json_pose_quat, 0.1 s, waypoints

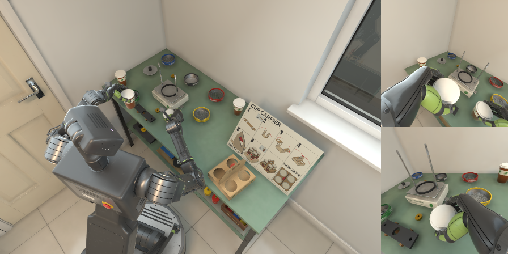R 580 27 85, 26 66 -70, 93 -36 0, 61, tips 14 11 124, 21 87 125, 4 87 125, -12 83 122, -28 83 109. L 510 225 256, 40 -58 -71, -82 -57 0, 60, tips 15 -9 124, 21 -85 125, 4 -84 125, -13 -79 121, -27 -81 109. Base. Camera -241 -464 1266, 54 24 -81, 37 -93 -3
{"right": {"position": [0.580, 0.027, 0.085], "rotation": [0.217, -0.760, -0.523, -0.319], "gripper": 0.061, "thumb": [0.014, 0.011, 0.124], "index": [0.021, 0.087, 0.125], "middle": [0.004, 0.087, 0.125], "ring": [-0.012, 0.083, 0.122], "little": [-0.028, 0.083, 0.109]}, "left": {"position": [0.510, 0.225, 0.256], "rotation": [0.175, 0.819, -0.429, 0.338], "gripper": 0.060, "thumb": [0.015, -0.009, 0.124], "index": [0.021, -0.085, 0.125], "middle": [0.004, -0.084, 0.125], "ring": [-0.013, -0.079, 0.121], "little": [-0.027, -0.081, 0.109]}, "base": [0.000, 0.000, 0.000]}

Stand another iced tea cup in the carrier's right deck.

{"right": {"position": [0.580, 0.027, 0.087], "gripper": 0.046, "thumb": [0.017, 0.031, 0.122], "index": [0.021, 0.073, 0.125], "middle": [0.004, 0.080, 0.124], "ring": [-0.012, 0.081, 0.122]}, "left": {"position": [0.509, 0.225, 0.257], "rotation": [0.173, 0.818, -0.429, 0.341], "gripper": 0.046, "thumb": [0.017, -0.030, 0.122], "index": [0.022, -0.071, 0.125], "middle": [0.004, -0.079, 0.124], "ring": [-0.013, -0.077, 0.121], "little": [-0.027, -0.083, 0.109]}}
